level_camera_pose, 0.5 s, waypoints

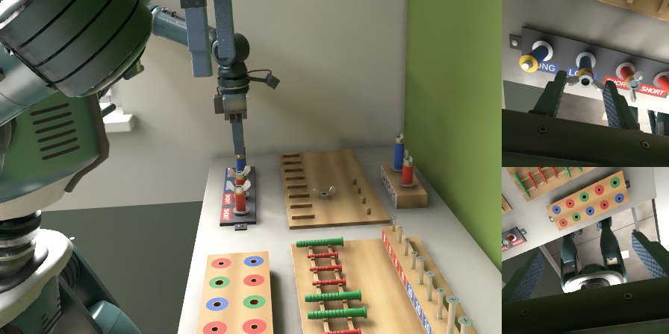R -50 104 650, 0 100 0, -18 0 -98, 110. L -53 379 1137, 0 100 1, 1 1 -100, 46. Base. Camera 1333, -3 36 93, 100 7 0
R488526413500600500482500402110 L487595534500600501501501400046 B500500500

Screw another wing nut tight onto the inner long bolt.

L487595534500600500462500407036
